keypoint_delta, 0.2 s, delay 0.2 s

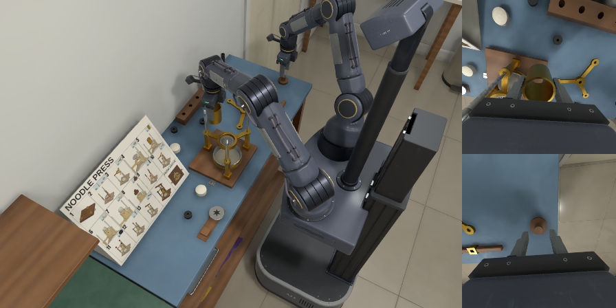R 235 1209 1351, 0 100 0, 48 0 88, 44. L -72 1118 1019, 0 100 0, 36 0 93, 56. Base. Camera 2077, -1 81 59, 100 1 0

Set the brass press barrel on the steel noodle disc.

R500500500 L543460431504500487499500512
